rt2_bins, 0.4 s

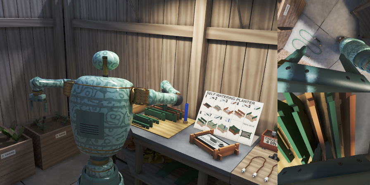R 591 -317 61, -1 -1 -100, 91 -41 -1, 11. L 175 574 100, 0 0 -100, 0 -100 0, 110. Base. Camera -1385 -631 813, 92 25 -29, 27 -96 3

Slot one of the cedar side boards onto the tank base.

0 123 126 178 128 128 128 255 128 128 128 128 128 128 0 128 128 128
